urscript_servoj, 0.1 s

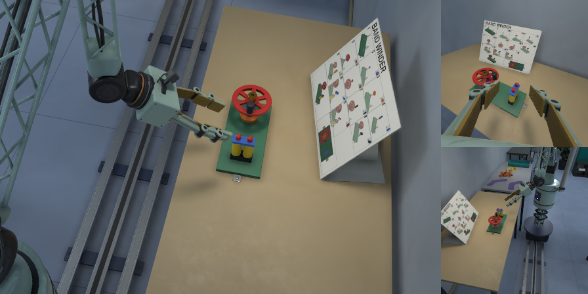R joints -38 39 142 -126 55 1, 675 223 195, 78 -23 -58, -28 -96 0, 89. Torso joints 157. Base. Camera 194 -571 1331, 31 50 -80, 89 -45 7
servoj([-0.6684, 0.6824, 2.4725, -2.1988, 0.9644, 0.0167])
rq_move(125)
set_torso([0.157])
set_base([0.000, 0.000, 0.0000])

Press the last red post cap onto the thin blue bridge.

servoj([-0.7131, 0.6156, 2.4949, -2.1219, 0.9405, -0.0311])
